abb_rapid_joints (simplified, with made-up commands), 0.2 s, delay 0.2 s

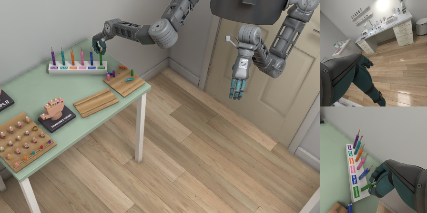R joints 76 11 123 108 -56 -36 -16, 140 -683 890, 5 9 -100, -46 -88 -10, 15, tips 15 32 124, 24 62 126, 6 61 125, -10 40 66. L joints 25 -9 -37 120 -16 -115 29, 459 -2 1137, 0 0 -100, -100 0 0, 96, tips 15 12 123, 21 -106 124, 4 -106 125, -13 -107 122. Torso joints 466. Base. Camera 1638 -170 2301, -65 -7 -76, -19 98 7
T_ROB_R: MoveAbsJ [75.9,10.8,123.4,108.0,-56.2,-36.0,-16.3], v10, fine, tool0;
T_ROB_R: g_MoveTo 15.0;
T_ROB_R: Set_thumb [14.5,31.8,123.9];
T_ROB_R: Set_index [24.0,62.2,125.6];
T_ROB_R: Set_middle [6.4,61.4,124.9];
T_ROB_R: Set_ring [-9.8,40.4,65.9];
T_ROB_L: MoveAbsJ [25.4,-9.2,-36.7,119.6,-15.7,-114.8,28.5], v10, fine, tool0;
T_ROB_L: g_MoveTo 96.0;
T_ROB_L: Set_thumb [15.0,12.0,123.1];
T_ROB_L: Set_index [21.1,-105.6,124.2];
T_ROB_L: Set_middle [4.0,-106.2,125.3];
T_ROB_L: Set_ring [-12.6,-106.9,121.5];
Set_torso [465.8];
Set_base [0.0,0.0,0.0];

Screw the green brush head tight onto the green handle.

T_ROB_R: MoveAbsJ [76.1,11.1,123.5,107.7,-56.7,-35.8,-15.5], v10, fine, tool0;
T_ROB_R: g_MoveTo 6.3;
T_ROB_R: Set_thumb [14.5,35.8,124.9];
T_ROB_R: Set_index [24.0,56.2,125.6];
T_ROB_R: Set_middle [6.4,57.4,125.9];
T_ROB_R: Set_ring [-9.7,40.4,66.0];
